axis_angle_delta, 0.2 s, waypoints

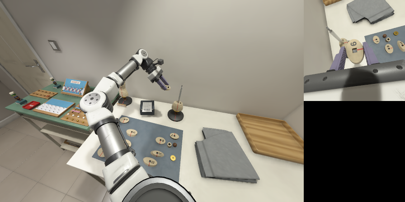R 803 12 316, -14 -69 -71, -98 19 0, 42. Base. Head 9 40. Camera 254 13 652, 75 12 -65, 15 -99 0

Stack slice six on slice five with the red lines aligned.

position: 2.3 -4.3 2.1; rotation: 0.04 -0.29 0.96 1.6; gripper: 3.2
base: 0.0 0.0 0.0
